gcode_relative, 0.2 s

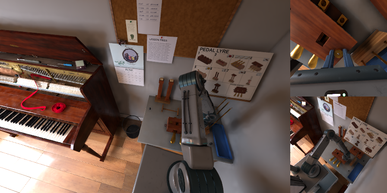R 476 -142 91, 0 1 -100, 74 -67 -1, 24. Base. Camera -2 172 921, 62 18 -76, 28 -96 0

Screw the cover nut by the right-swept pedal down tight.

G91 G1 X-0.2 Y-0.4 Z-0.1 A0.0 B0.0 C4.8 S38.3
